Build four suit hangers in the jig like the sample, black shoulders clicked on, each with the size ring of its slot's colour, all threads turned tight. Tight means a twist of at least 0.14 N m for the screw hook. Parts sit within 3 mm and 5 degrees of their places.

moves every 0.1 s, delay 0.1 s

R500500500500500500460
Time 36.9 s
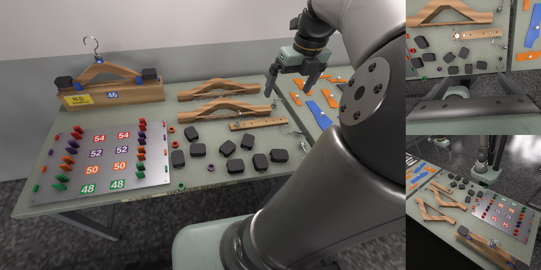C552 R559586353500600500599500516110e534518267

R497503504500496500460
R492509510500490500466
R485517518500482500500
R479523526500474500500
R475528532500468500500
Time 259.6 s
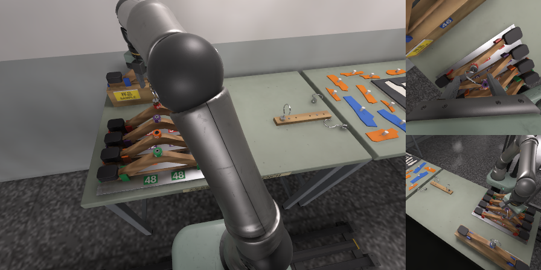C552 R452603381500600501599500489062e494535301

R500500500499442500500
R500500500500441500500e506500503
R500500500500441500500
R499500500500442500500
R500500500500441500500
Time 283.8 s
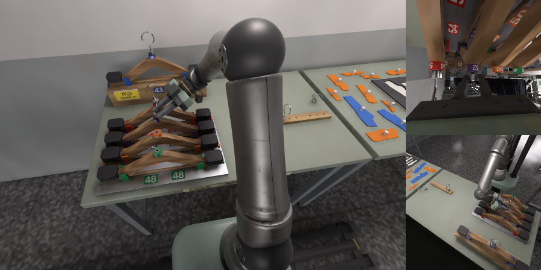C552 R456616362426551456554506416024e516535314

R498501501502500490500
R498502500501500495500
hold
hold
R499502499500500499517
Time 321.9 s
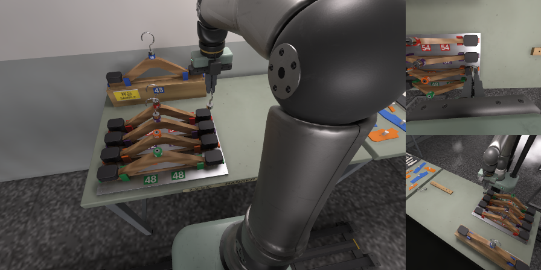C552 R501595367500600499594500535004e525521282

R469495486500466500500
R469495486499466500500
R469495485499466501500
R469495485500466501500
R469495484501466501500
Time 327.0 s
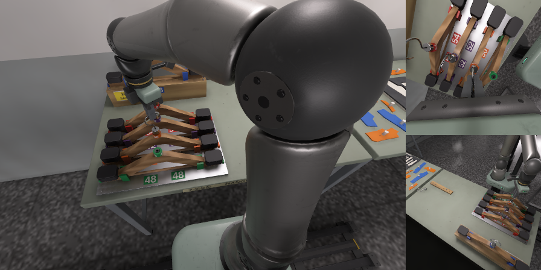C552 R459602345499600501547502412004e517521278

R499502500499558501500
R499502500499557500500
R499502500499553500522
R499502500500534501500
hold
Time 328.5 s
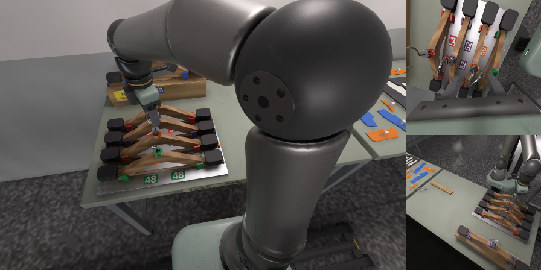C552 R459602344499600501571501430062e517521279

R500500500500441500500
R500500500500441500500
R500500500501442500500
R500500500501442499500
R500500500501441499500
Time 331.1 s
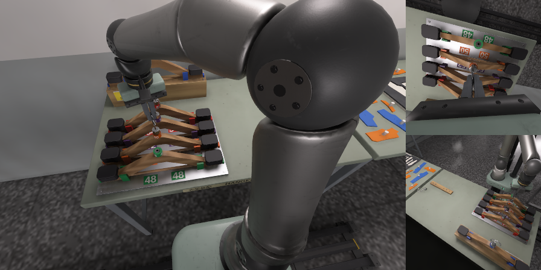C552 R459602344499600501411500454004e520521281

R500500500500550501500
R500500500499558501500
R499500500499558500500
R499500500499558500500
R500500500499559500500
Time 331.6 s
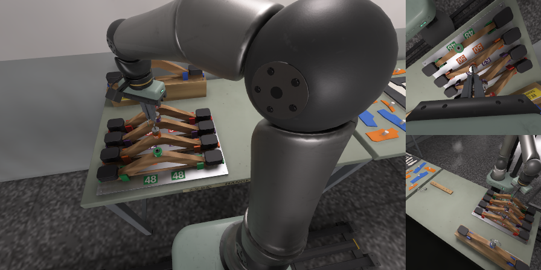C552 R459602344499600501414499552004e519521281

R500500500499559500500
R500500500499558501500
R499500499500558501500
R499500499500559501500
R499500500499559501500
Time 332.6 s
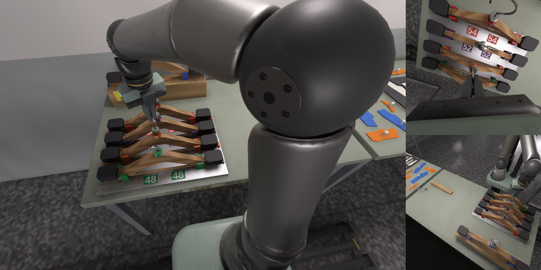C552 R459602344499600501593500537004e518521279

R500500501499558501500
R500501500500558501500
R500501499500559500500
R501501500499559500500
R501501500499558501500
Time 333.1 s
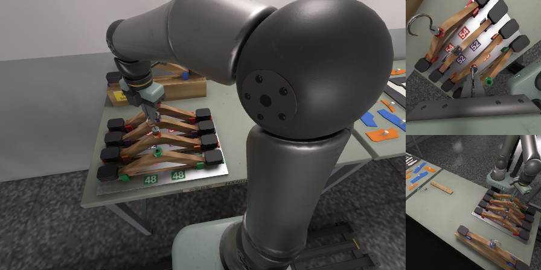C552 R459602344499600501575501433004e518521279

R501501500499558501500
R500501500499559501500
R500501501499559500500
R500501500499559500500
R500501500500554501522
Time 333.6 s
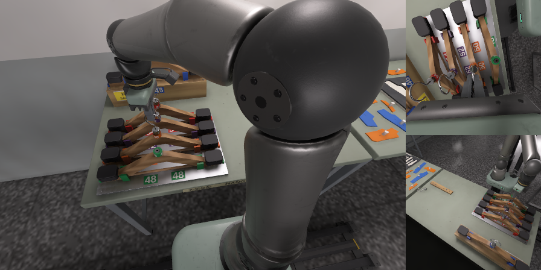C552 R459603344499600500474500404004e517521278

R500500500500534501500
R500500500500512500500
hold
R500500500500496500536
R500500500500475500500
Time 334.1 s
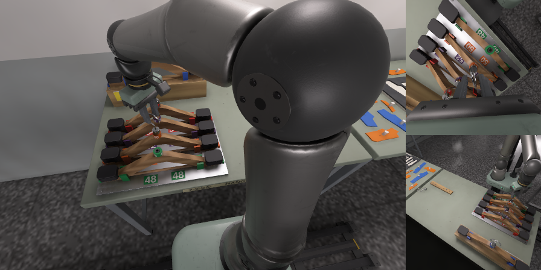C552 R459603344499600501448500415055e517521278

R500500500500453500500
R500500500501444500500
R500500500501442500500
R500500500501441500500
R500500500500441499500
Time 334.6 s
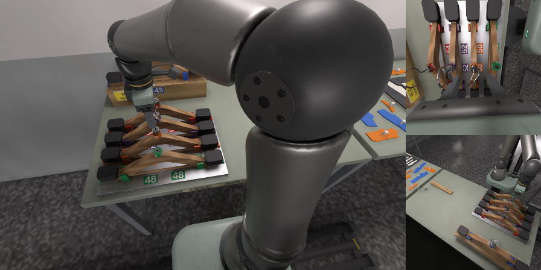C552 R459603344498600501544501410062e518521278

R500500500500442499500
R500500500501442500500
R500500500501441500500
R500500500500442500500
R500500501500442499500
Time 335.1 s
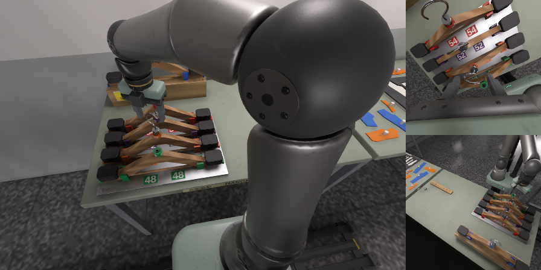C552 R459603344499600500600501499062e518521279

R500500500501441499500
R500500499501441500500
R500500500500442500500
R500500500500442500500
R500500500501442500500
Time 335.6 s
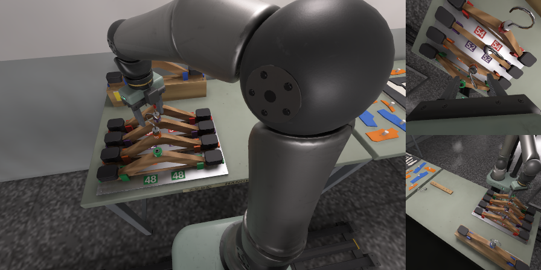C552 R459603344499600500545500589062e519521280

R500500500501442500500
R500500500501441499500
R500500500501441499500
R500500500501442500500
R500500500500442500500e498500499
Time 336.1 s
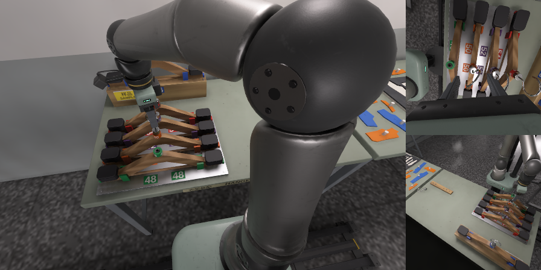C552 R459603344499600501440499580062e519521281

R500500500500441499500
R499500500501441500500
R501500501501442500478
R501500500501442500500
R500500500501445500460
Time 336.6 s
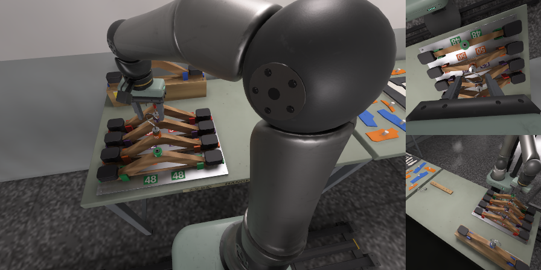C552 R459603344499600501402499483040e519521280

R500500500500466500460
R500500500500488500500
hold
hold
hold
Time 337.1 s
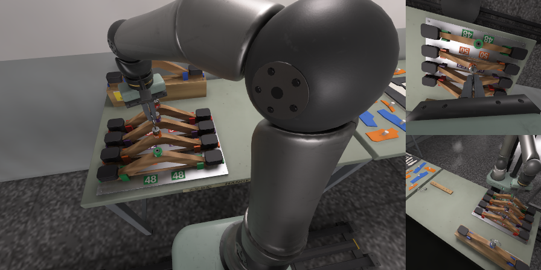C552 R459603344499600501411499454004e520521281

R500500500500525500500
R500500500499550500500
R500500500499558500500
R500500500499558500500
R500500499499558500500
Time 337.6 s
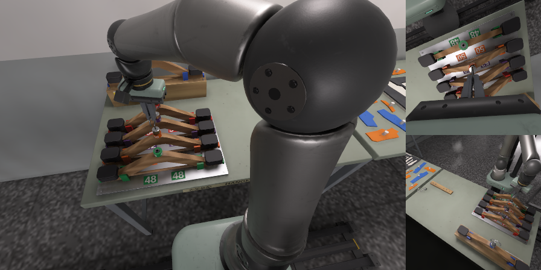C552 R459603345499600501405499532004e519521280

R500500499499559500500
R500500500499559501500
R499500500499558501500
R499501500499558500500
R500501500499558500500
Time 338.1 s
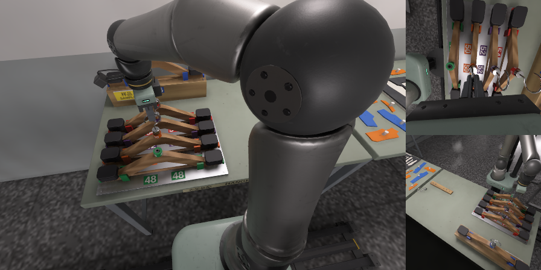C552 R459603344499600500486499599004e518521280

R500501500500558501500
R500501500500559501500
R500501500499559501500
R500501500499559501500
R500501500499558500500
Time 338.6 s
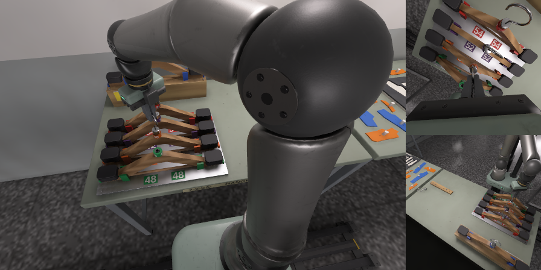C552 R459603344499600501583501556004e518521279

R500501500499558500500
R500501500499559500500
R500501500499559500500
R500501500499558500500
R500501500499558501500
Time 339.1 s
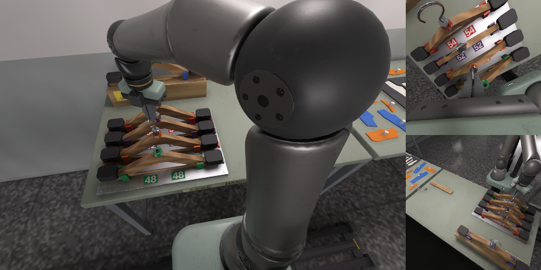C552 R459603344499600501588501452004e517521279

R500501500500559501500
R500501500499559500500
R500501500499558500500
R500501500499558501500
R500501500500559501500
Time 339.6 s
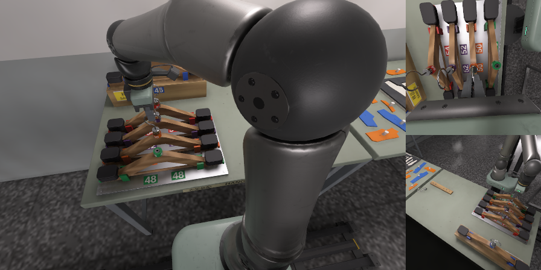C552 R459603344499600500496500400004e517521278

R500501500500555501522
R500501500500534500500
R500500500500512500500
hold
R500500500500496500536
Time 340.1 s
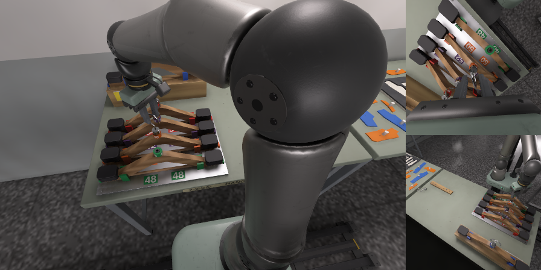C552 R459603344499600501446500416026e516521278

R500500500500475500500
R500500500500453500500
R500500500501443500500
R500500500501442500500
R500500500500441500500
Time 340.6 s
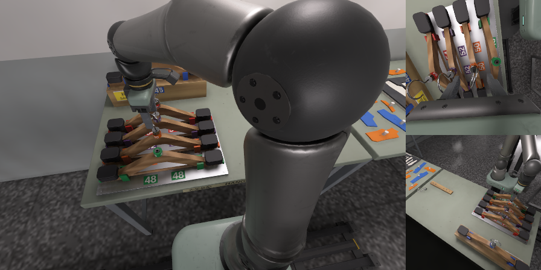C552 R459603344499600501523501403062e517521278

R500500500500441499500
R500500500501441500500
R500500500501442500500
R500500500501442499500
R500500500500442499500
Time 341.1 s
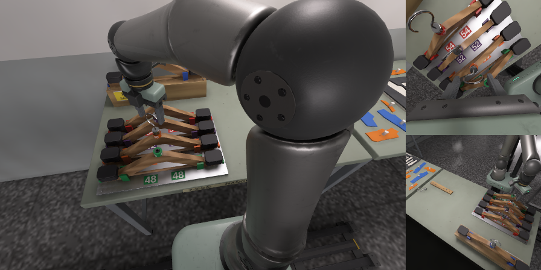C552 R459603344499600501597501477062e518521279

R500500500500441500500
R500500500500441500500
R500500500501442500500
R500500500501441500500
R500500500501442499500
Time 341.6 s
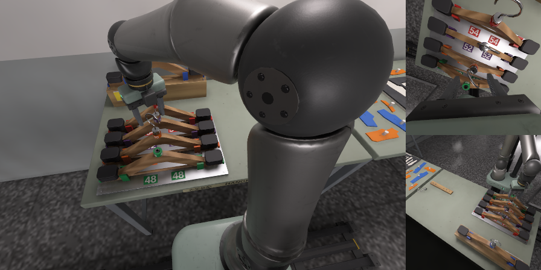C552 R459603344498600500564501577062e518521279

R500500500501442499500
R500500500500441500500
R500500500500441500500
R500500501501442500500
R500500500501442500500
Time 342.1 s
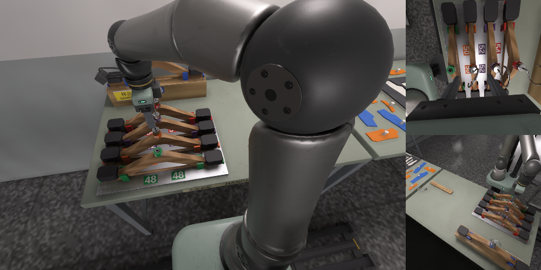C552 R459603344499600500459499591062e519521280

R500500500501442499500
R500500500501441499500
R500500500501441500500
R500500500500442500478
R500500500500442500500
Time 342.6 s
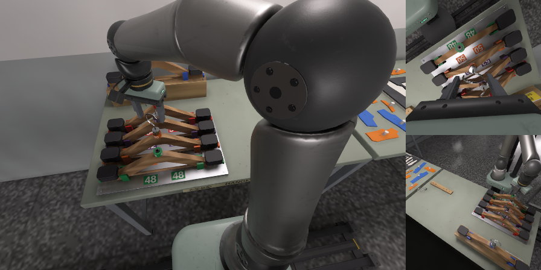C552 R459603344499600501400499505047e520521281

R500501500501446500460
R500501500501466500460
hold
hold
hold
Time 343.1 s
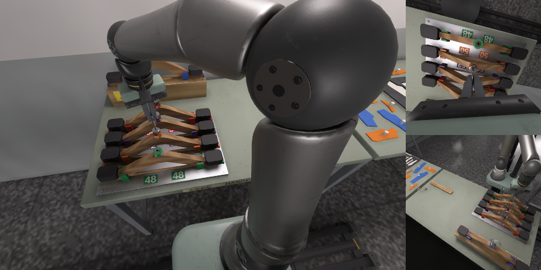C552 R459603344499600501411500454004e520521281

R500500500500500500500
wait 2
R500500500500525500500
R500500500499549500500
R500500500499557500500
R500500499499558500500
R500500499499559500500
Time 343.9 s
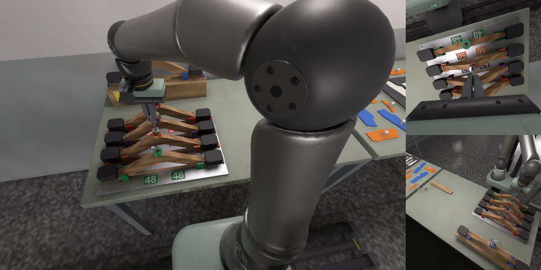C552 R459603345499600501402499521004e519521281

R499500499499559501500
R499500500499558501500
R499500499499558500500
R498500500499559500500
R498500500500559501500
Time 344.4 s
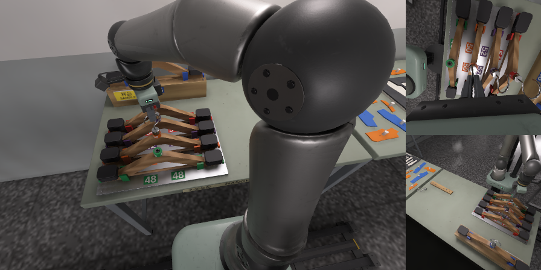C552 R459603344500600500475500597004e519521280

R498500500500559501500
R498500499499558501500
R498500500499558501500
R499500500500558501500
R499500500500559501500
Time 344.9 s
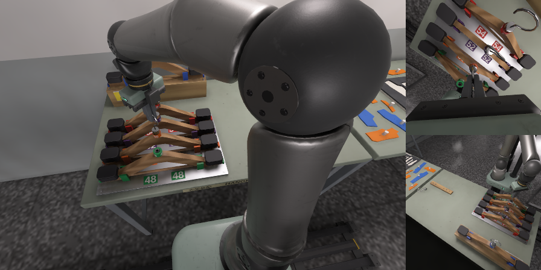C552 R459603344500600500576500566004e518521280

R499500500500559501500
R500500501500559501500
R500500501500558500500
R501500501499558500500
R500500500499559501500
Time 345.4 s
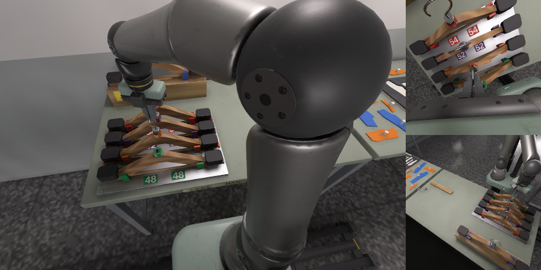C552 R459603344499600501592501462004e517521279

R500500499500559501500
R500500499499558500500
R501500500499558501500
R501500501499559501500
R501500500499559501500
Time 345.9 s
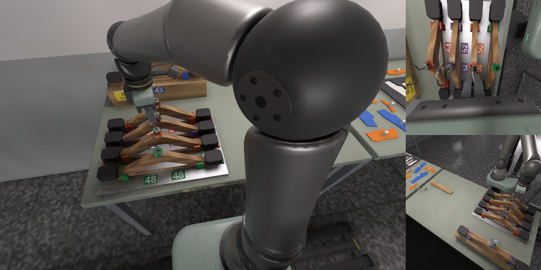C552 R459603344499600501507501400004e517521278

R500500500500555500522
R500500500500534500500
R500500500500512500500
hold
R500500500500496500536
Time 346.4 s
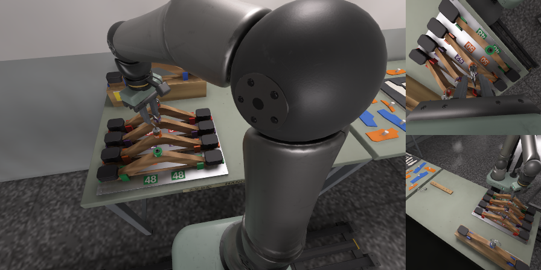C552 R459603344499600501446500416026e516521278

R500500500500475500500
R500500500500453500500
R500500500501444500500
R500500500501442500500
R500500500500441500500
